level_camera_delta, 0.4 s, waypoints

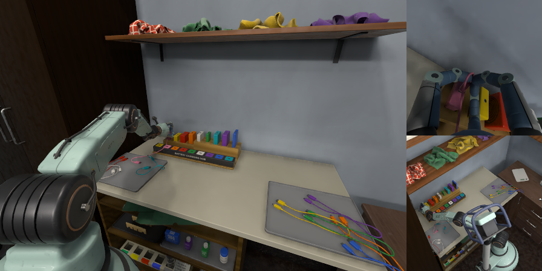R -215 451 1151, 38 28 88, 92 -19 -34, 2, tips 0 -13 133, 2 2 133, -9 6 132. Base. Camera 551, 0 40 92, 100 0 0

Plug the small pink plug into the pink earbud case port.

R498509489490497510498t500504497i495496495m502498498 B500500500
